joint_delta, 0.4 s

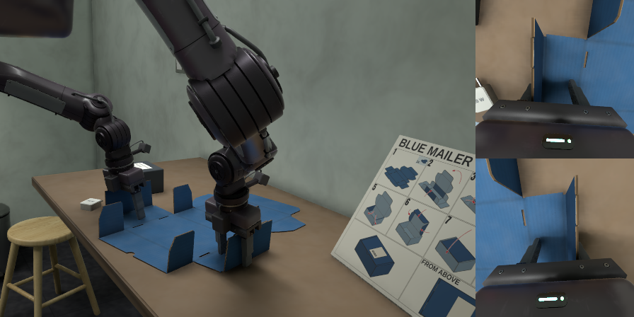R joints 19 33 -52 81 -42 -45 90, 442 -155 17, 21 8 -98, 1 -100 -8, 57. L joints 17 37 -49 82 -43 -43 88, 441 192 16, 20 -7 -98, 0 -100 7, 56. Torso joints 937. Base. Camera -223 -714 427, 74 63 -23, 65 -76 4

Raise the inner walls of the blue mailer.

R497501517531466481526499 L498502516534466478528499 B500500500
